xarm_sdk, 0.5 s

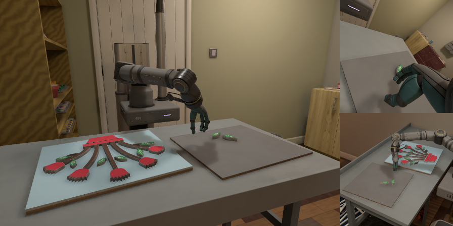R 518 121 68, 2 -7 -100, -41 91 -7, 38, tips 12 14 104, 17 65 105, 4 65 105. Base. Camera 1211 -233 329, -92 32 -24, 33 94 -2
arm.set_servo_cartesian([517.6, 121.0, 67.9, -175.9, -0.4, -155.4])
arm.set_gripper_position(401)
arm.move_thumb(12.5, 14.2, 104.2)
arm.move_index(17.5, 64.6, 105.0)
arm.move_middle(3.5, 64.9, 104.8)
base.move(0.0, 0.0, 0.0)

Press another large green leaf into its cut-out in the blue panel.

arm.set_servo_cartesian([519.3, 249.6, 50.5, -179.6, -0.3, -147.4])
arm.set_gripper_position(397)
arm.move_thumb(12.6, 14.0, 104.2)
arm.move_index(17.4, 64.7, 105.0)
arm.move_middle(3.6, 65.0, 104.7)
base.move(0.1, 0.0, 0.0)
